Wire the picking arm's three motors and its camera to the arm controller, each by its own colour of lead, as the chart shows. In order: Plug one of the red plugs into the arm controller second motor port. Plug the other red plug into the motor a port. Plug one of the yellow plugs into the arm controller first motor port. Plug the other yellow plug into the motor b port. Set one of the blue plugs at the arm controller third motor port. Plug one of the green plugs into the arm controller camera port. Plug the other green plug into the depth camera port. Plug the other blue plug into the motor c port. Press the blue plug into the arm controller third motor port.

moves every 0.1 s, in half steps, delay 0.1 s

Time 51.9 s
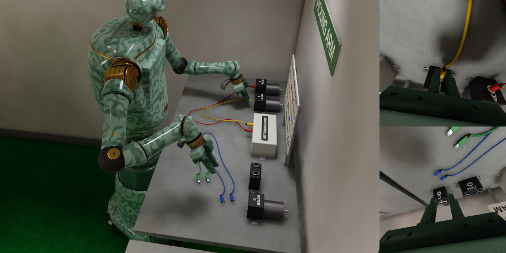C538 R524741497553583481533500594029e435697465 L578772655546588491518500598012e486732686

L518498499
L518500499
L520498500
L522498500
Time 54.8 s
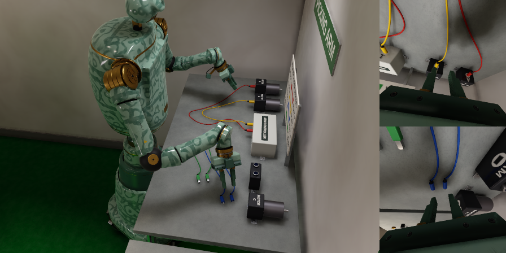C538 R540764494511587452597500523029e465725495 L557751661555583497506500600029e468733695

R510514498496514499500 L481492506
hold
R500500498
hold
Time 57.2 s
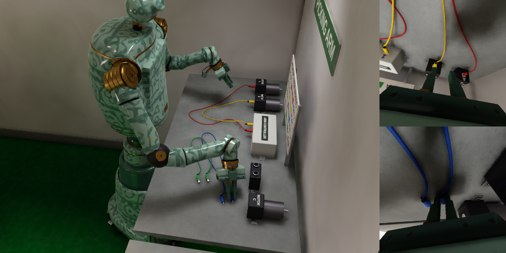C538 R542778491507585449599500514012e469725498 L555750661556583497505500600029e466733695

R500496498
R500484500
R500464502
R505438515506490497500
R511420535511478496500e493494483
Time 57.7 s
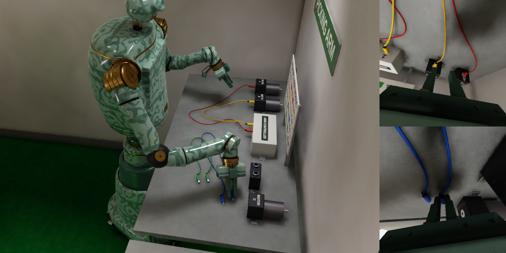C538 R542773491508586449599500515012e468725498 L555750661556583497505500600029e466733695

R515432568517464493500e493494485
R523454597520452488500
R524476615522446486500
R523490622520442488500
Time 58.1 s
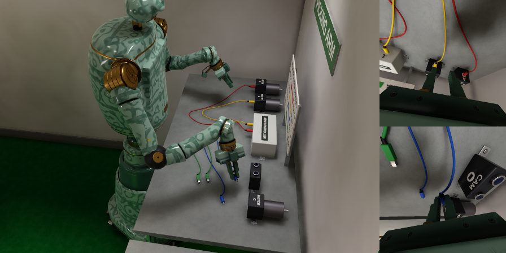C538 R546760507527590465590490541012e467724495 L555750661556583497505500600029e466733695

R524496624511440492500
R524496624503440493500
R522496624496442499500e537500534
R519496621488444502500e547498542
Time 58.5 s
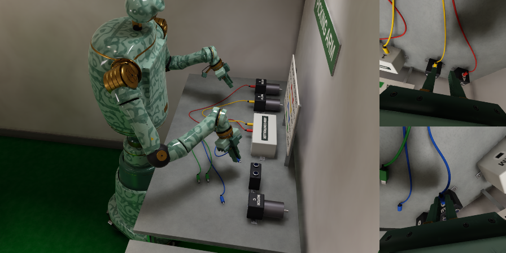C538 R551759532542589484565483574012e469725499 L555750661556583498505500600029e466733695

R520498616484448501500e549498554
R522502614482452499500e549496562
R531510606481458498500e547492564
R536520593485464495500e544490559
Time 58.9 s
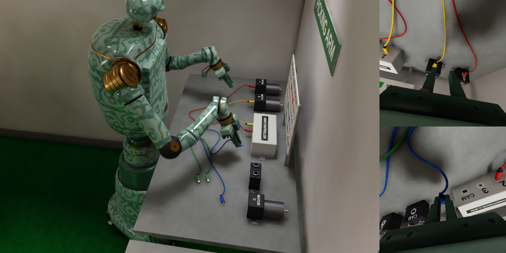C538 R555760557546588488534495594012e479725510 L555750661556583498505500600029e466733695

R535524565491474494500e530490541
R526520538495484495500
R513512514
hold
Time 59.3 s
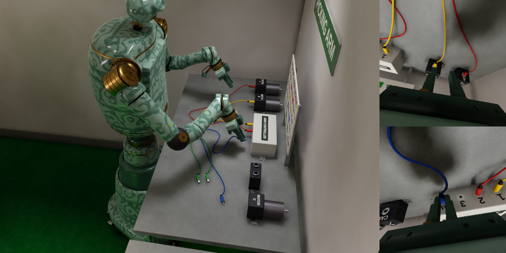C538 R562764569550586490519501598012e486723519 L555750661556583498505500600029e466733695

hold
hold
R502504512
R505508527
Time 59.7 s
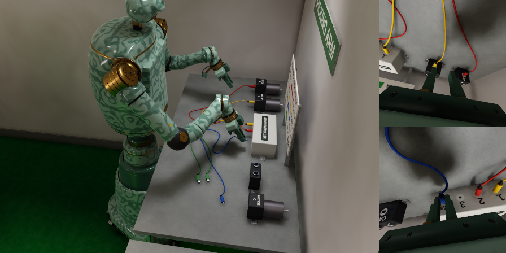C538 R562764569551586490519500598012e486723520 L555750661556583497505500600029e466733695

R511516545
R515518554
R519514543
R521508523
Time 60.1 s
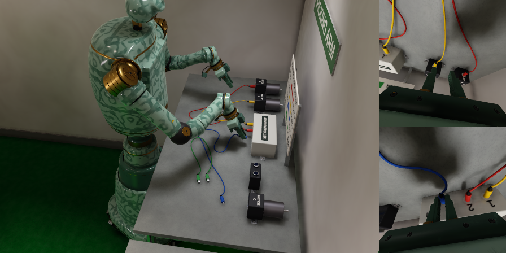C538 R565768578550586490519501598012e488722528 L555750661556583498505500600029e466733695

R519504504502500500500
R518500499
R518498497
R518498497
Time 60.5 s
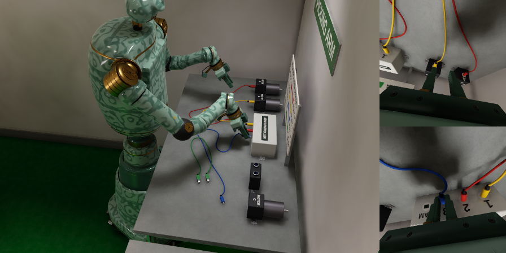C538 R569769579551586490519500598012e491721532 L555750661556583498505500600029e466733695

R520498496
R522498496
hold
hold
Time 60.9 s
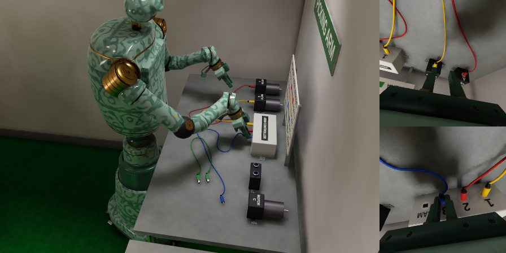C538 R570769579549587490519500598012e492719533 L554750661556583497505500600029e466733695

R514498497
R508498498
R502498500
R498498500e498500488
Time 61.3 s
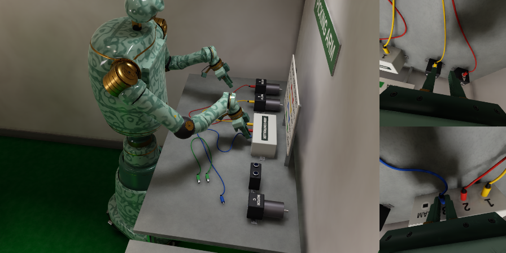C538 R570769579549586490519500598012e492719533 L555750661556583497505500600029e466733695

R496498501
hold
hold
R498498500500500500515
hold
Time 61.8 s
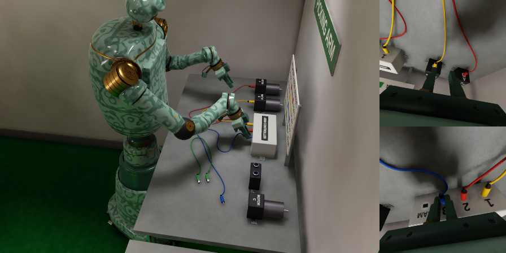C538 R570769579551586490519500598012e492720532 L555750661556583497505500600029e466733695

hold
R498498500
R496492501
R490478502
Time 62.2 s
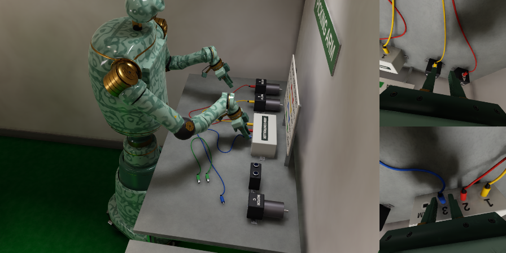C538 R570769579551586490519500598027e492720532 L555750661556583497505500600029e466733695

R477460494504502501500
R458442482509508504500
R443444458518518507500
R436462433526528509500e453528436
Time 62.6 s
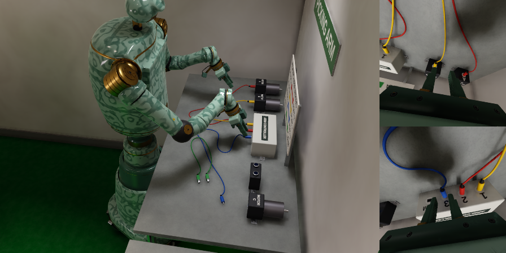C538 R565761578550587492521497598027e490721528 L555750661556583497505500600029e466733695

R433486415531538510500e441528426
R435500407531542510500
R436506402528546509500
R436508400524550510500
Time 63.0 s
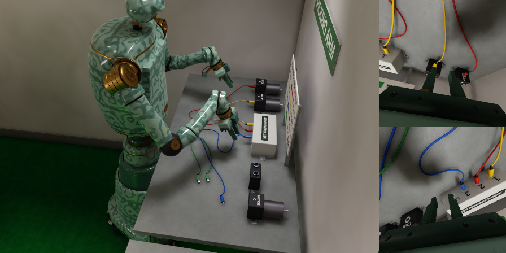C538 R551756562543590500544479587027e477727513 L555750661556583497505500600029e466733695

R436508400519554515500
R434508401514554522500
R432510399510554529500e458492451
R430514399509552535500e467480445
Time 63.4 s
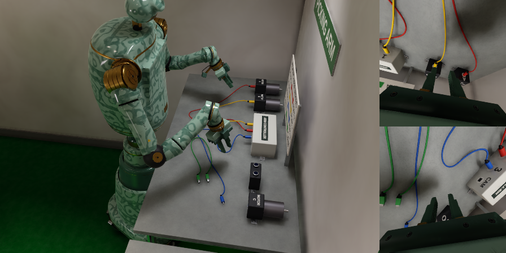C538 R536758539532595500577474558027e461729499 L555750661556583497505500600029e466733695

R431520405507548537500e471476446
R432532413507542537500e471476453
R444536431506532531500e473482465
R463532456504520520500
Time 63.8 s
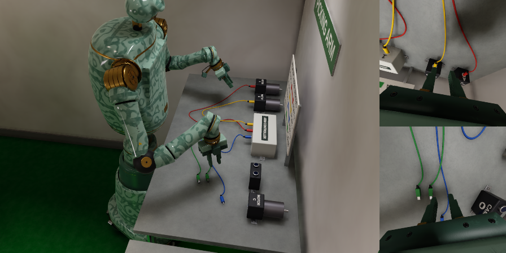C538 R524762522510599499594491532027e456726491 L555750661556583497505500600029e466733695

R481520477502512510500
R492510489
hold
hold
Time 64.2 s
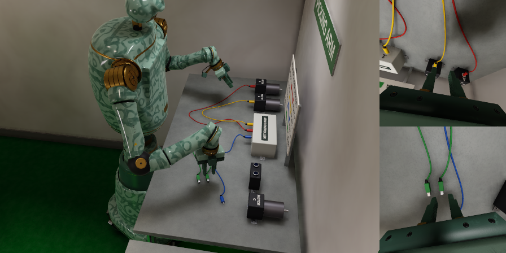C538 R519767516500600501598499522027e452725488 L555750661556583497505500600029e466733695

hold
R498508500500502500500
R497518496498506500500
R497534494498512502500
R498542492498514500500
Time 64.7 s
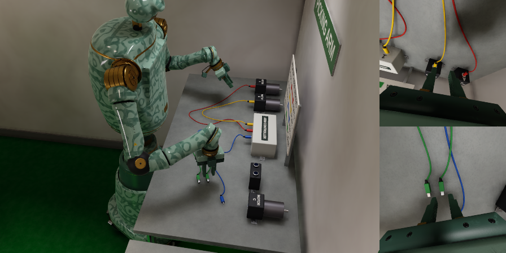C538 R519769516500600500598500520027e452725489 L555750661556583497505500600029e466733695

R499542494500512500500
R497536496500506500500
R498528498
R498520500
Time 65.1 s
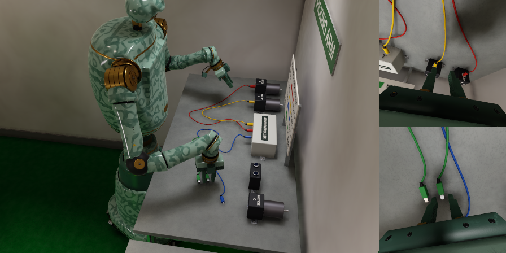C538 R519777514499600500599501512027e450728492 L555750661556583497505500600029e466733695

R500510500
hold
hold
R500502500
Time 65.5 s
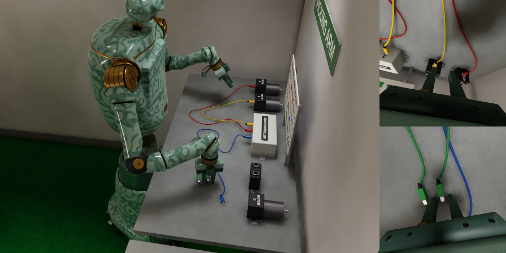C538 R519779514500600500599500512027e449728492 L555750661556583497505500600029e466733695

R500500500
R500498500
R500498500500500500473
hold
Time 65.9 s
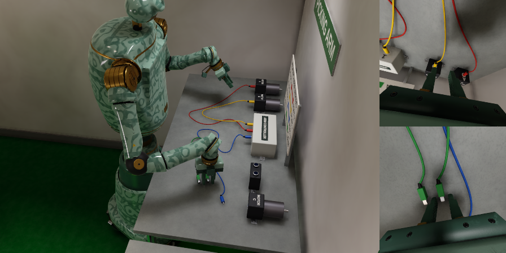C538 R519779514500600500599500512021e449728492 L555750661556583497505500600029e466733695

hold
hold
R500496500 L498500498
R500482500e502500500 L495500485498500500500
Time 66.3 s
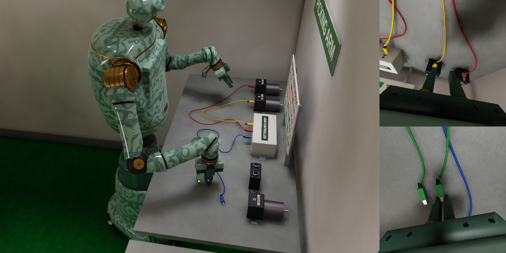C538 R519779514500600500599500512006e449728492 L555750661556583498505500600029e466733695

R500464502502498500500e505496495 L489500463494500503500
R507438517509484494500 L481498430487502505500
R517420533516466489500 L473498401481504508500
R525430556521452482500 L467500384477504508500
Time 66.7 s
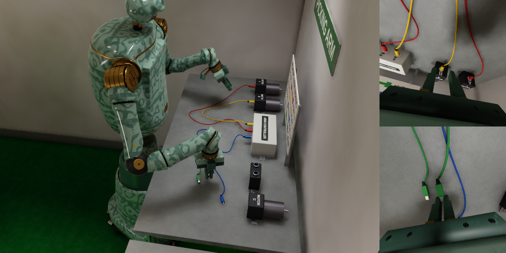C538 R520770517503600504598497519006e450727491 L552750651554584492505506600029e467735691

R533454575522446477500e514512522 L467500380475504509500
R537476585521442473500e512526542 L466498378473506509500
R535488587521440473500e511528547 L466498378471506510500
R533492585524440475500e513526546 L466498378469506508500
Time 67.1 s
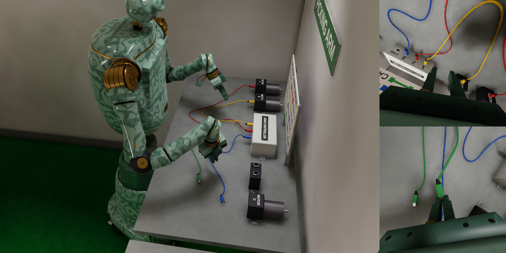C538 R527761534515596524577474558006e454730496 L544750623547584473508527596029e468741673

R531494586526442475500 L466496376465506507500
R529492588530444476500 L466494374458508506500
R527492588534446477500 L466494376454510505500
R530490590538450476500e523516555 L467492380454510503500
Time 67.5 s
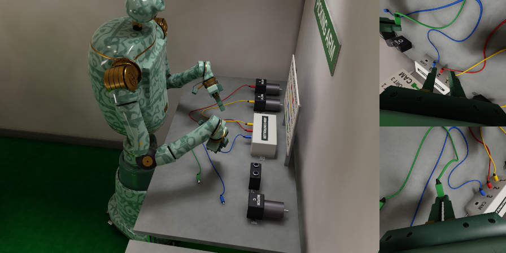C538 R533759550516588545547453575006e457733503 L538749599542577452510549586029e466743664

R529490588538456474500e524516561 L470492388460508502500
R524492571528468478500e520512549 L477494415472506501500
R518494550517480484500e515506534 L484496446482504501500
R509496525509492492500 L491498475
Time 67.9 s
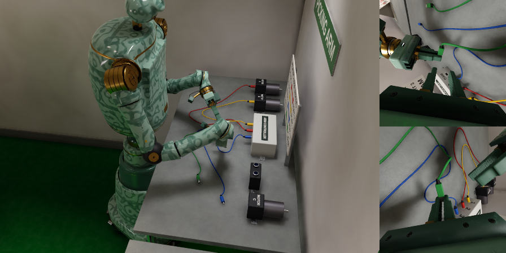C538 R539758566512573567516431571006e462736514 L532748579538563432512569571029e460744656

R502498510
hold
hold
hold
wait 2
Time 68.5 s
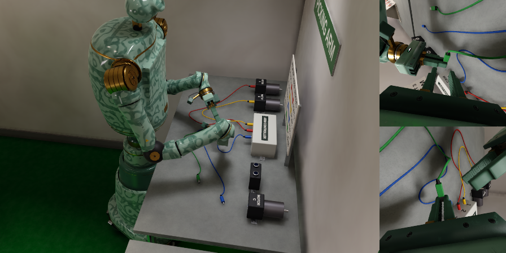C538 R539757568513571569513429570006e463736516 L532748577538562431513571570029e460744655

L500500502
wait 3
L497508494
L495518487
L493530477500498502500
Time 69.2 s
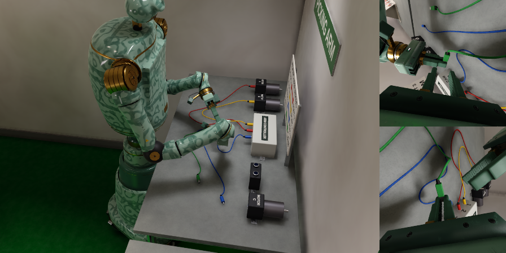C538 R539757568513571569513430570006e463736516 L532748577538562431513570570029e459744656

L492536471
L494536471
L497532474
L498524480
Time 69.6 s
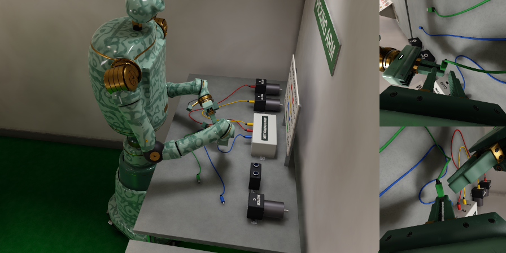C538 R539757568513571569513430570006e463736516 L531755571538562431511570570029e457744653

L499516484
L498508490
hold
hold
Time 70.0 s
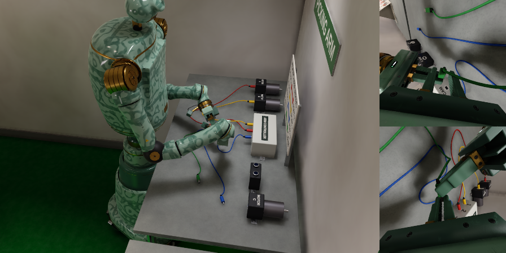C538 R539757568513571569513430570006e463736516 L530759568538562431512570570029e457744651

L500498500500500500470
hold
L500500500
hold
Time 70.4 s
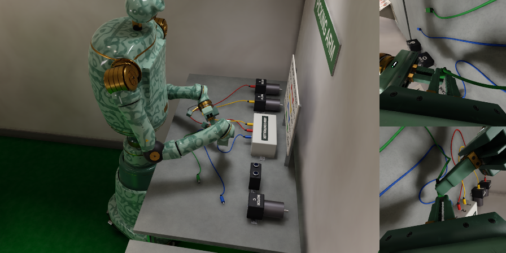C538 R539757568513571569513430570006e463736516 L530759567538562431512571570014e457744651

hold
hold
R498498500500500500517
hold
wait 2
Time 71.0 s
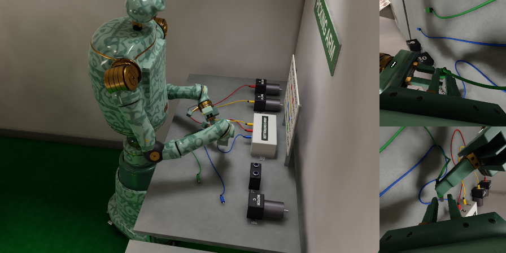C538 R539757568513571569513430570023e462736516 L530760568538562431511570570014e457744651

R500494492
R500482480
R498468456491502498500
R493458424476506492500e493482444
R489462400460512485503e481480434 L507498503504500499500
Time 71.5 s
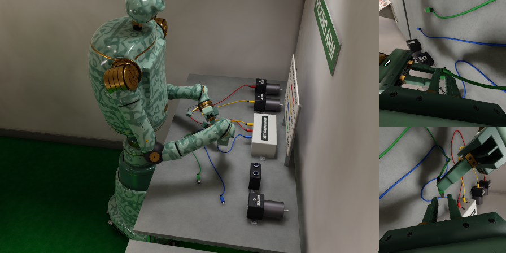C538 R539754564514572568513431571023e463735512 L531760568538562431511570570014e457744651

R483476391449516479500e468482437 L518498511510498498500
R477490382443520478500e455484444 L538502519524498495500
R472500375441522479500e443488450 L556506528541500490500
R469506370445522480500e432488456 L570508533555500487500
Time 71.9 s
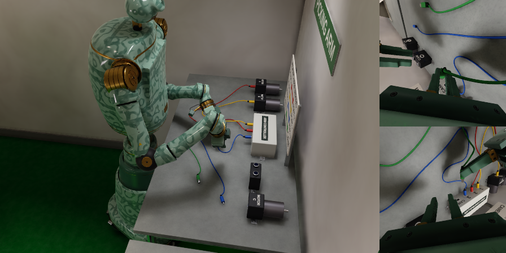C538 R536749542530587538515456589026e456731499 L535760570539567437512564575014e461744649

R467506370452520483500e427488459 L572510535561498486500
R465504372456518484503e421484462 L571516531561498488500
R466502374460516481500e416480465 L570522527559500491500
R471500393466512484500 L561520521549500493500
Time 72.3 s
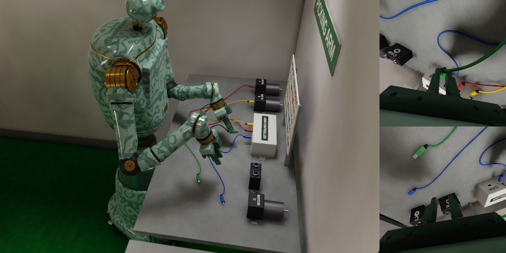C538 R529750515545589501525486596028e441728490 L549762576546583467517528595014e474741641

R477500425477508488500 L546518516535500493500
R488500458486506492500 L528512507520500496500
R495500483 L513504504
L502500502
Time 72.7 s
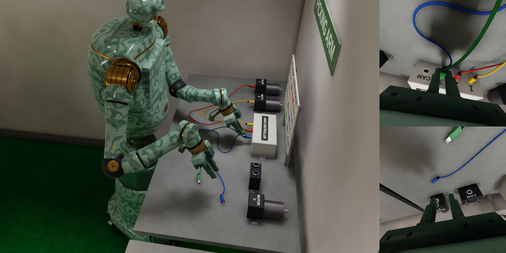C538 R525750498553583483531500595029e429724485 L560766579549587491518500598014e484737635

R498500500
R498500500
hold
L500500498
L498504490
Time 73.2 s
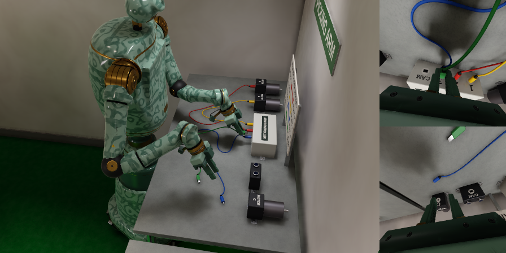C538 R524750498553583482532500595029e429724485 L560766579549587491518500598014e484737635

L498510478500500498500
L498520460e514492487
L498524447502502498500e528486488
L503522453e530484488
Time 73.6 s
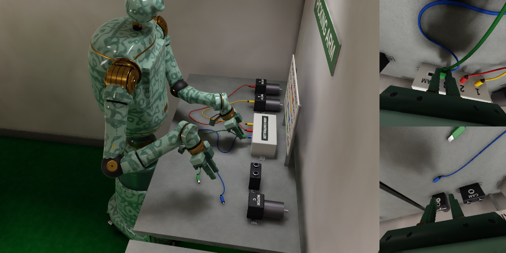C538 R524750498553583482532500595029e429725485 L559770573550586491518500598014e486736633

L509516464500502498500e522484488
L512508479
L517502491
L518500497
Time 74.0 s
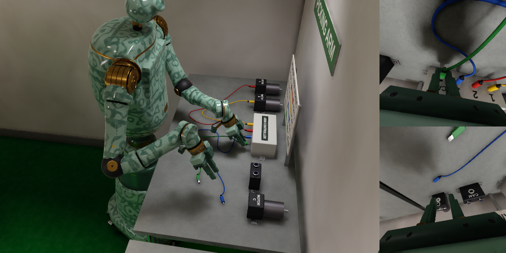C538 R524750498553583482532500595029e429724485 L562773567551586491519499598014e491733630

L518498497
L516498497
L520500496
L520500496
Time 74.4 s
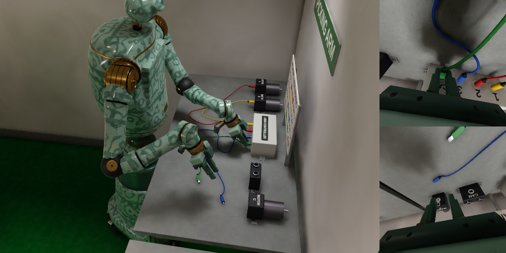C538 R524750498553583482532500595029e429725485 L565772566551586491519499598014e493731629

L522500496
hold
hold
L508500498
L504500499
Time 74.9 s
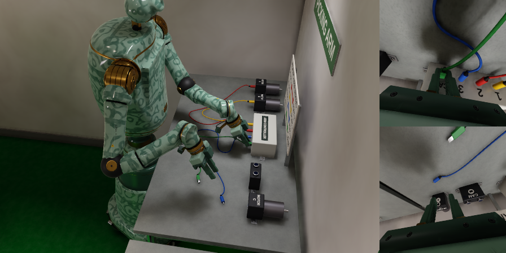C538 R524749498553583482532500595029e429725485 L566772566550586491519499598014e495729628

L500500500
L496500501
hold
L496500499
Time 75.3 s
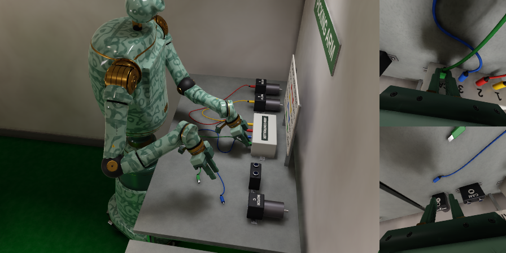C538 R525750498553583482532500595029e429725485 L566772566551586491519499598014e494730629

hold
hold
L496498501498500502513
hold
L496498501500500500500
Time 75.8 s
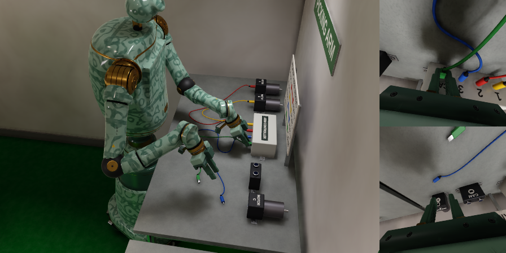C538 R525750498553583482532500595029e429725485 L566773566551586491519500598022e494730629

hold
L496492501
L490478502
L478458514
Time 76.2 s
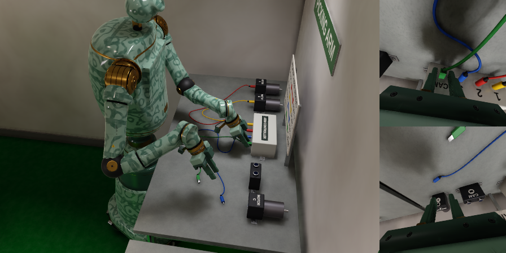C538 R524750498553583482532500595029e429725485 L565771566551586490519500598027e493731629

L468436533496500501500
L469436561494500503500e464528533
L477452590491500504500e465530553
L484470609491498504500e466530566
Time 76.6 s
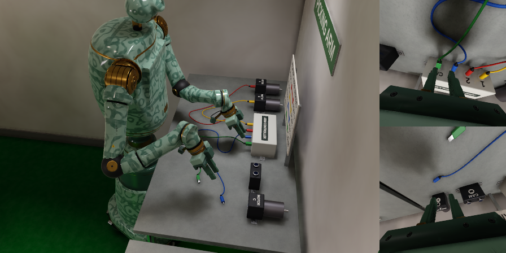C538 R524750498553583482532500595029e429724485 L560761573550586488519503598027e487735632

L490482616491498504500
L492488618493496503500
L492490620496494503500
L494490619502494502500e476512564
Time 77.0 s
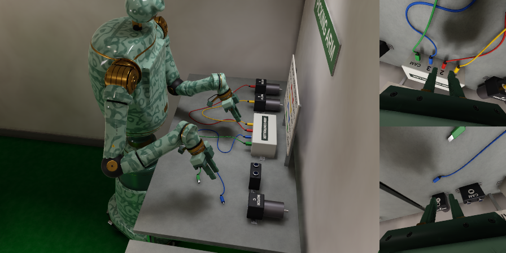C538 R524750498553583482532500595029e429724485 L557756599548586482517511598027e478741649

L495490621506492499500
L496490625509490496503
L495490623511490496500
L495490621513490495500
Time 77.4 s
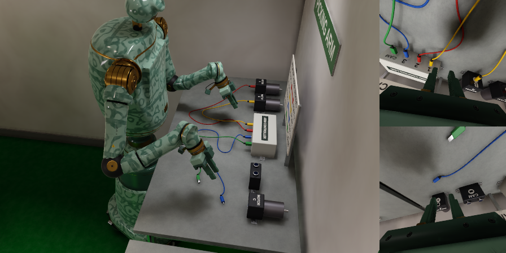C538 R524750498553583482532500595029e429724485 L556754621550586487512508599030e475742659

L495488623511492494500e472492579
L494488619507494493500e471486583
L496488615505494493500e468482579
L496490595
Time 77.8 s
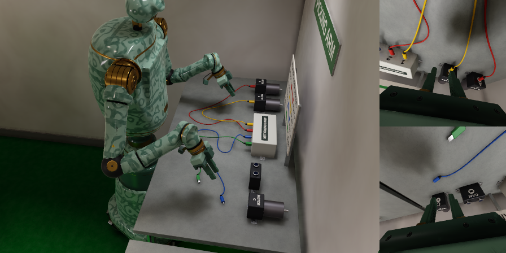C538 R524750498553583482532500595029e429724485 L555751646554584495507501600030e469741675

L496492566502498498500
L499496537500498498500
L499498516
hold
